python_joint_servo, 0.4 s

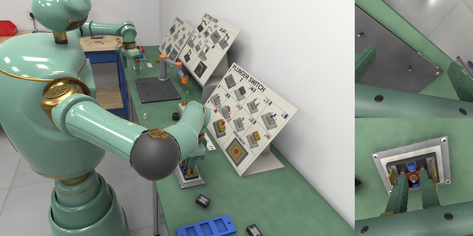R joints 112 65 -118 119 115 -89 84, 406 -305 946, -2 0 -100, 8 100 0, 19. L joints 129 87 -117 125 -123 113 -158, 358 401 1027, 1 0 -100, -38 93 0, 110. Torso joints 328. Base. Camera 130 -827 1537, 32 77 -56, 93 -36 4
right.servo_j([1.950, 1.126, -2.053, 2.085, 2.012, -1.551, 1.472])
right.gripper.move(0.019)
left.servo_j([2.252, 1.519, -2.040, 2.174, -2.155, 1.973, -2.754])
left.gripper.move(0.110)
torso.move(0.328)
base.move(0.000, 0.000, 0.000)

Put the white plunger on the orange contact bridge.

right.servo_j([1.999, 1.132, -2.042, 2.103, 2.073, -1.602, 1.496])
left.servo_j([2.252, 1.520, -2.040, 2.175, -2.155, 1.973, -2.754])
